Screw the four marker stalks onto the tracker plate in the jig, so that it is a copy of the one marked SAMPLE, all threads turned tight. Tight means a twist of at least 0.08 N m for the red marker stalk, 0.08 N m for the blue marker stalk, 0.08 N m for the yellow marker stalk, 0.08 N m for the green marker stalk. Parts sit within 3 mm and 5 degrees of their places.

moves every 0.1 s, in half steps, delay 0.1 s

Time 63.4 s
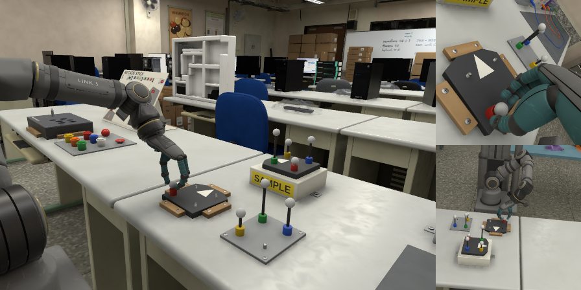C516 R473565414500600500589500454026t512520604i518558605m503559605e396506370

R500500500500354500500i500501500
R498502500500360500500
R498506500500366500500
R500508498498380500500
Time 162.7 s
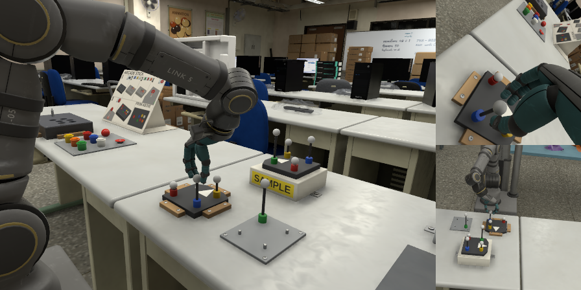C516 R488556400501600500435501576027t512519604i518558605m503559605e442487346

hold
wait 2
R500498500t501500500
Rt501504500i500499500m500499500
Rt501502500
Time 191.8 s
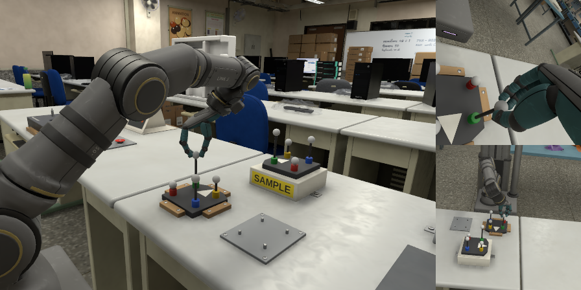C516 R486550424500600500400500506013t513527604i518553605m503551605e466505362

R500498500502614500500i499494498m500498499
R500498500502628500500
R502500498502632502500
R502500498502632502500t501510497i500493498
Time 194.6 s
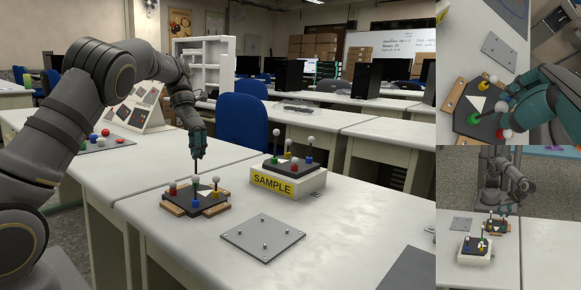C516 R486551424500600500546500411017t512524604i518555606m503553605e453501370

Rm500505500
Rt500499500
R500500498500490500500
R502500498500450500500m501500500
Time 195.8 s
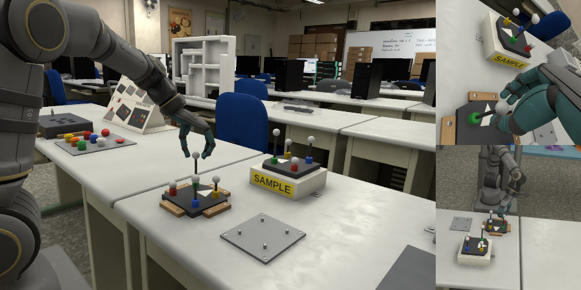C516 R485551424499600499599501515026t512520604i518559606m504559605e436486345

R504494500504386498500
R506492500504392498500
R508494502504394500500
R506494502504392500500
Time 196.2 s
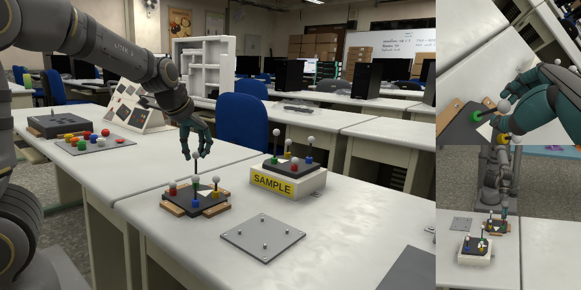C516 R485551423500600498566502575026t512520604i518559606m504559605e428485339

R506496504504384502500
R502496504504372502500
R502496504504360502500
R502496502504354502500
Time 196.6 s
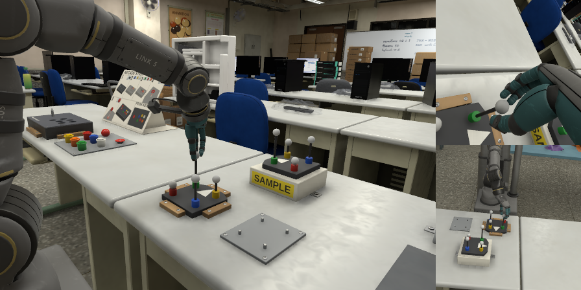C516 R485551423501600498507502600026t512520604i518559606m504559605e436485341

R502498502502354504500
R502500500500354504500
R502500498500354504500
R504500498500354502500
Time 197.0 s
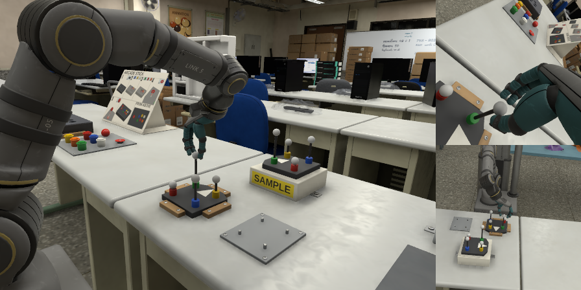C516 R485551424501600500431501572026t512520604i518559606m504559605e454492350

R504500498500380502500
R504502498498424502500
hold
R500500498
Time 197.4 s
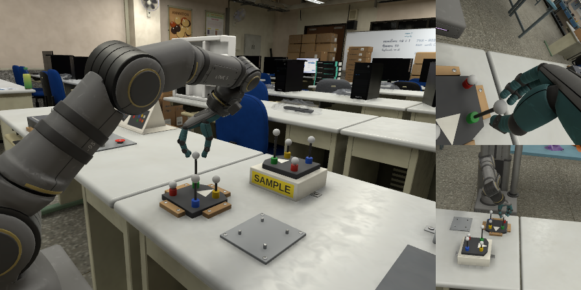C516 R486551424500600501401500510026t512520604i518559606m504559605e466504361

hold
hold
hold
hold
Rt501501500i500498500
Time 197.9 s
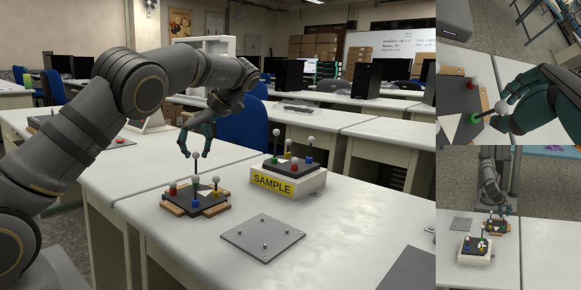C516 R485551424500600500400500505026t512520604i518559606m504559605e466505362

R502498500t501506499i499495499m500499500
Rt500502500i500497500m500498500
Rt500504500i500494500m500496500
Rt500503500m500496500
Ri500495500m500496500
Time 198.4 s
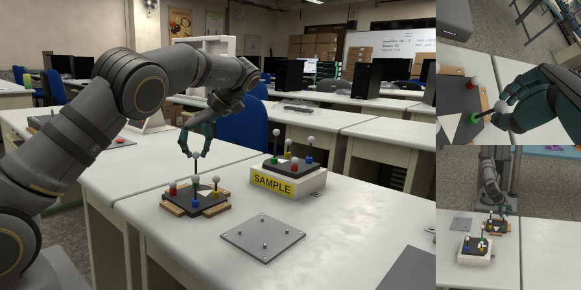C516 R486551424500600500400500505019t513524604i518554606m504557605e466505363

Rt500503500i500499499m500496500
Rt500499500m500496500
Rm500495500
Rm500495500
Rt500501500i499500500m499500500
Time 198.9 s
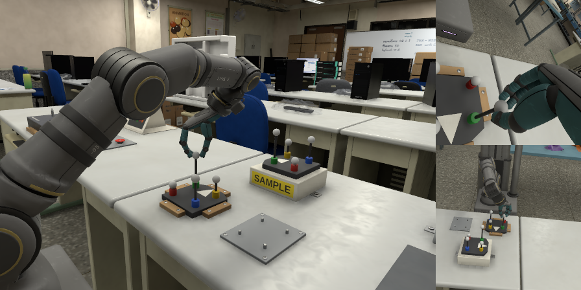C516 R486551424500600500400500505015t513524604i518554605m504551606e466505363

Rt500506499i499497499m500499499
Rt501508498i499496499
Ri500496499
R500498500500524500500i500495499m500498499
R500498500500568500500t500507498i500494499m500497499
R498498500500610498500
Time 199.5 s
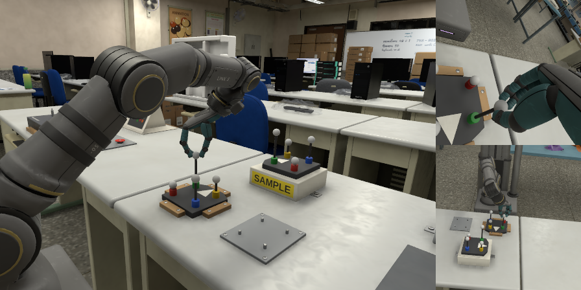C516 R486551424500600500401500512013t513527604i518553605m504551605e466504362

R500498498500634500500t501509498i500494498m500497499
R500498498502644500500i500494498
R502500498502646500500t502511497i499493498m500497499
R502500500502646500500t502513496i499493498
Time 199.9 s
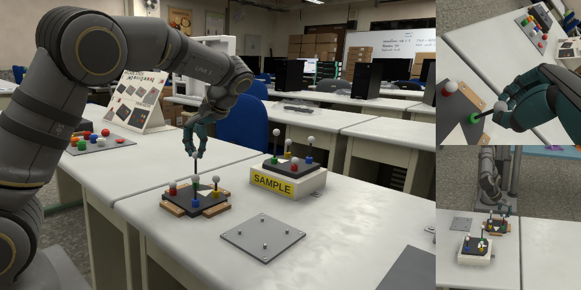C516 R485551424500600499435501576012t512526604i518552605m503550605e455493350

R502500500502646500500t503514496
R502500500502638500500
R500500500502626500500t503513496
R500500500502616500500
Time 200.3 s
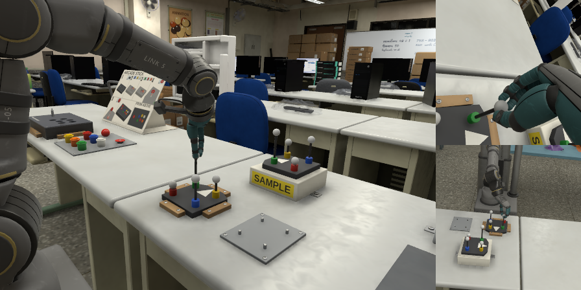C516 R485551424500600499512501599011t512527604i518552605m503550605e437485342

R500500502502608500500
R500500502500604498500
R500500504500604498500i499491497m500496498
R500500504500612498500
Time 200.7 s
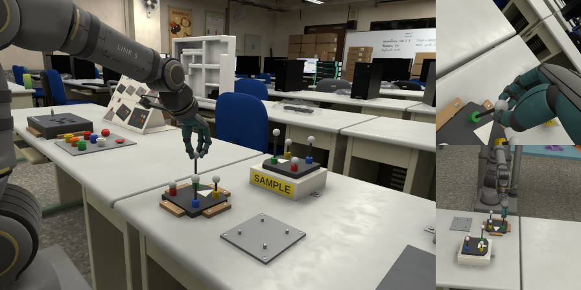C516 R485551423499600499568502573011t512528604i518553605m503550605e429484339

R502498504500622496500
R504498502500634496500
R506498502500640494500e595530576
R506498502500646496500
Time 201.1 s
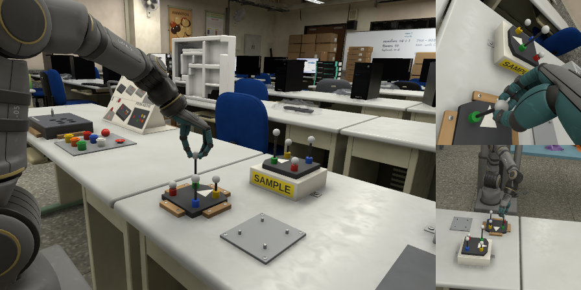C516 R485551424498600500599502512011t512528604i517553605m503550605e434485344

R506498502498646496500
R504500500498648498500
R502500500496644498500t503510497i500492497m501497499
R502502498496608498500t501504499i500497499m500499500
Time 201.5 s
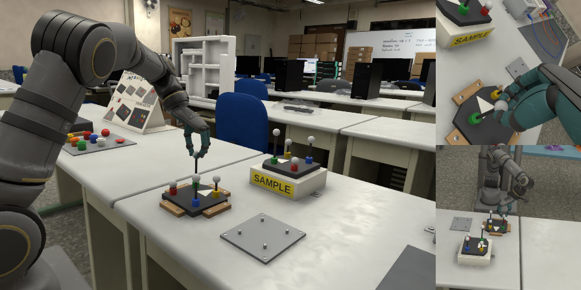C516 R486551424499600502575502434011t512527604i517553605m503550605e449493359

R502502498496562498500t500499500i500501500m500501500
R502500498496526500500t500499500
Rt501499500i500502500m500502500
Rt501498500i500503500m500502500
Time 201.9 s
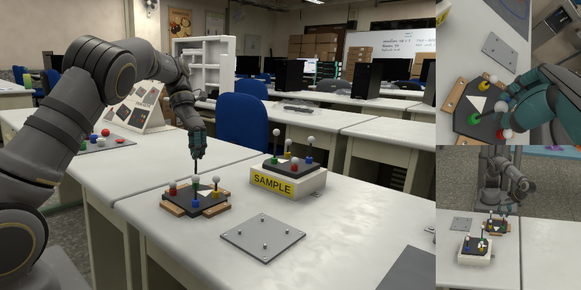C516 R485551424500600500546500411015t511525604i518554605m503551605e453501369

Rt501496500i500505500m500505500
Rt501494500m500508500
Rt501496500m500506500
hold
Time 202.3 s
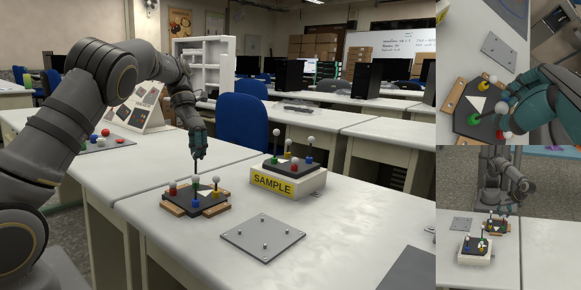C516 R486551424500600500545500411024t512521604i518558605m503557605e453501370

R500500500500496500500
R500500500500462500500
R500498500500418500500m501500500
R500498498502380500500e462436412
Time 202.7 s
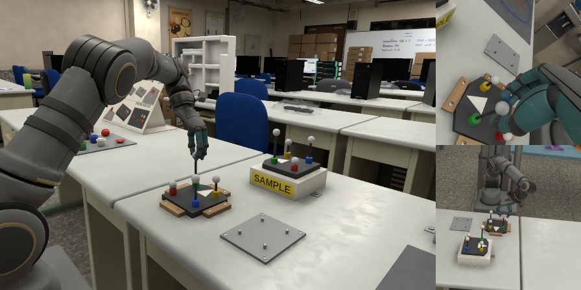C516 R486551424500600500555500416027t513520604i518559605m503559605e453501369

R500498498500362500500
R500498498500356500500
R498498498500356498500
R498500498500358500500
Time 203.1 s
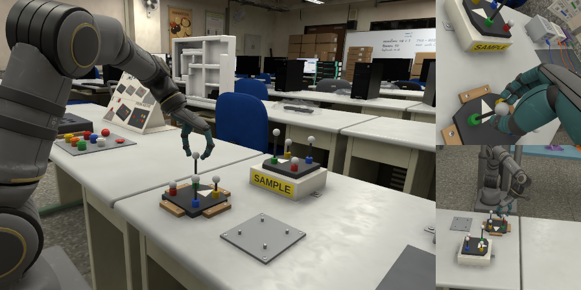C516 R486551424499600500598501479027t513520604i518559605m504559605e445490354

R498500498500362500500
R502498498502372500500
R504494500504384498500
R506494502506392498500
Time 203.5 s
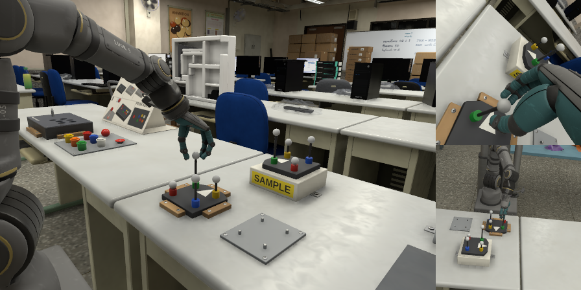C516 R485552424498600498584502554027t513520604i518559605m504559605e430485341

R506494502504394498500
R506494502504392500500
R506496502504386500500
R504496504504374502500
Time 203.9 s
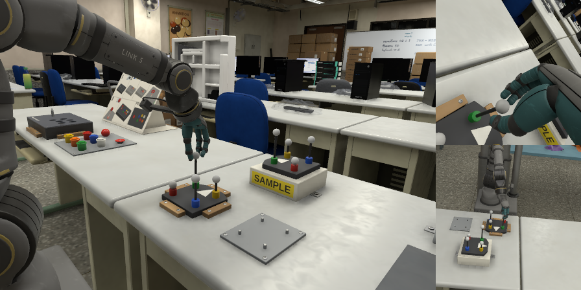C516 R485551423500600498538502593027t513520604i518559605m504559605e429485339

R502496504502364502500
R502496504502356502500
R502498502502354504500
R502498500502354504500
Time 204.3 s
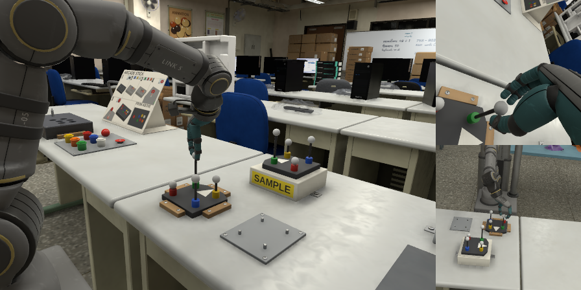C516 R485551424502600499463502593027t513520604i518559605m504559605e443487344

R502500498500354504500
R502500498500354502500
R502500498498368502500
R504500498498410502500
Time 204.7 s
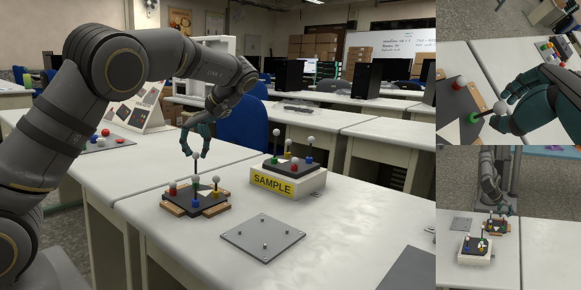C516 R485551424501600501406501534027t513520604i518559605m504559605e461497354

hold
hold
hold
R500500500
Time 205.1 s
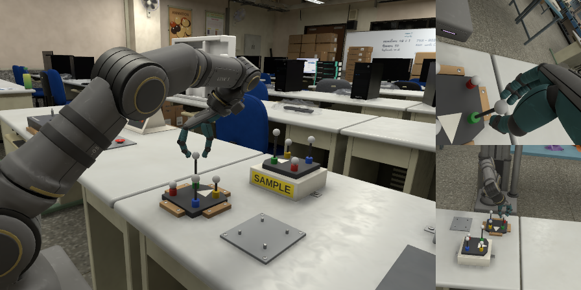C516 R486551424500600500400500506027t513520604i518559605m504559605e466505362

Ri500499500m500499500
Rt500501500
R500500500t500506499i500496499
R500500500500498500500t500503500i500497500m500497500
Rt500504500i500496500m500496500
Rt500502501m500495501
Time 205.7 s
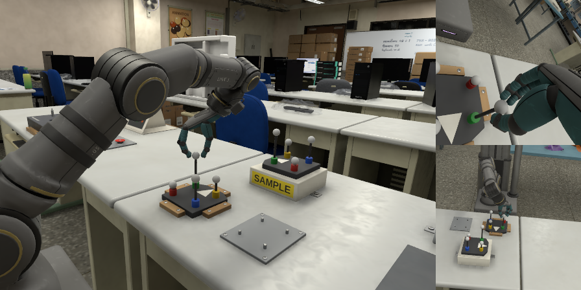C516 R486551424500600500400500506021t513523604i518556605m504558605e466505362

Rt500503500i500496500m500495500
Rt500503500i500496500m500495500
Rt500504500i500501500m500494500
Rt500499500i500501500m500495500
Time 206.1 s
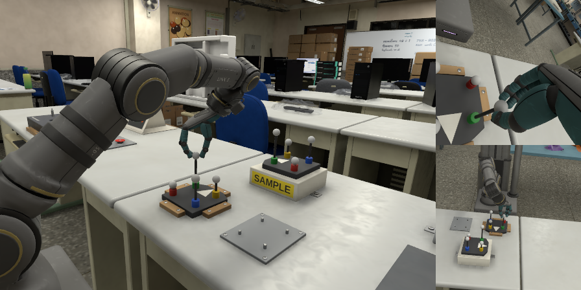C516 R486551424500600500400500505015t513525604i518554605m504552605e466505362

Rt500501499i500498499m500499499
Rt500507498i500494499m500498498
R500500498500502500500t501510497i500492498
R500498500500534500500t500509498i500494499
R500498500500578500500t501509498m500497499
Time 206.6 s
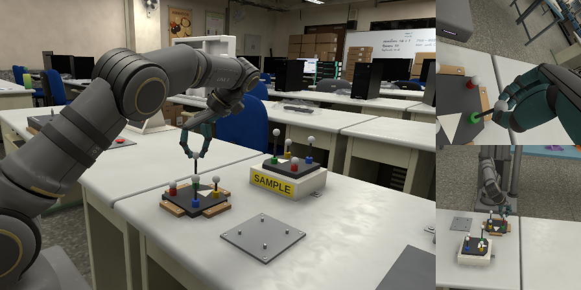C516 R485551424500600500400500506012t513526604i518552605m504550605e466505362

R500498500500618500500i499494498
R500498500500638500500
R500498498500644500500t502510497
R502498498502646500500t502512497i499493498
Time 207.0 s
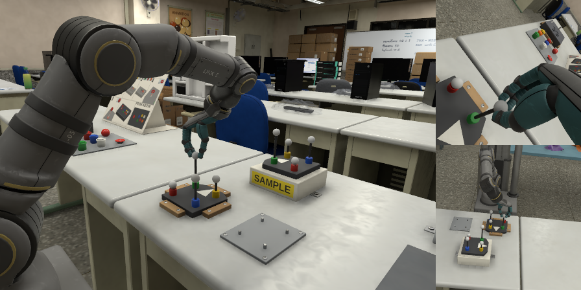C516 R485551424501600499424501565012t512526604i518552605m504549605e459495352

R502500498502646500500t502513496i500492498
R502500498502644500500m500497499
R502498500502636500500m500497498
R502498500502626500500
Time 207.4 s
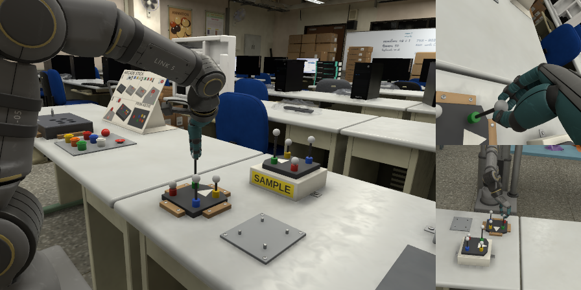C516 R485551424500600499497501600011t512527604i518552605m503550605e440486343

R500500500502618498500i499491497
R500500502502610498500
R500500502502606498500
R500500504500606498500
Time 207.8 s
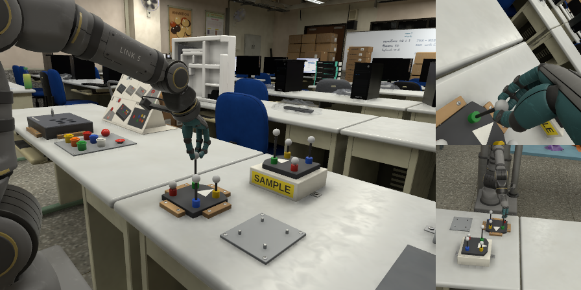C516 R485551424499600499560501580011t512527604i518552605m503550605e429485339

R502500504500616498500
R504498504500626496500
R504496502500636496500t504512496e591520560
R506496502500642494500
